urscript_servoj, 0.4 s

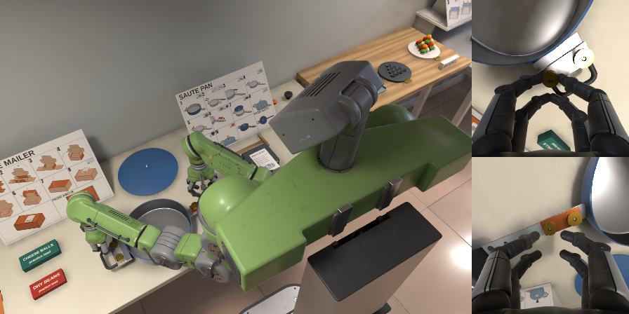R joints -38 28 18 65 123 143 87, 496 122 923, 0 -1 -100, 27 96 -1, 32, tips 18 -24 147, 18 24 146, -18 23 147, -18 -23 146. L joints 38 15 37 51 134 129 65, 478 509 882, 0 0 -100, -86 51 0, 18, tips 19 17 145, 18 -17 145, -18 -4 146, -18 5 146. Torso joints 757. Base. Camera -262 354 2041, 57 -28 -77, -48 -88 -3
servoj([-0.6580, 0.4847, 0.3078, 1.1377, 2.1501, 2.5001, 1.5181]) # right
rq_move(190) # right
set_thumb([0.018, -0.024, 0.147]) # right
set_index([0.018, 0.024, 0.146]) # right
set_middle([-0.018, 0.023, 0.147]) # right
set_ring([-0.018, -0.023, 0.146]) # right
servoj([0.6651, 0.2603, 0.6409, 0.8891, 2.3414, 2.2434, 1.1405]) # left
rq_move(219) # left
set_thumb([0.019, 0.017, 0.145]) # left
set_index([0.018, -0.017, 0.145]) # left
set_middle([-0.018, -0.004, 0.146]) # left
set_ring([-0.018, 0.005, 0.146]) # left
set_torso([0.757])
set_base([0.000, 0.000, 0.0000])

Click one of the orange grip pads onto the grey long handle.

servoj([-0.6050, 0.3312, 0.4593, 1.2102, 2.0310, 2.6533, 1.3181]) # right
rq_move(158) # right
set_thumb([0.018, -0.033, 0.147]) # right
set_index([0.018, 0.033, 0.146]) # right
set_middle([-0.018, 0.033, 0.147]) # right
set_ring([-0.018, -0.033, 0.146]) # right
servoj([0.6641, 0.2529, 0.6625, 0.8901, 2.3246, 2.2687, 1.1190]) # left
rq_move(245) # left
set_thumb([0.019, 0.013, 0.144]) # left
set_index([0.018, -0.011, 0.144]) # left
set_middle([-0.018, 0.002, 0.143]) # left
set_ring([-0.018, -0.001, 0.143]) # left
set_base([0.000, 0.000, -0.0001])
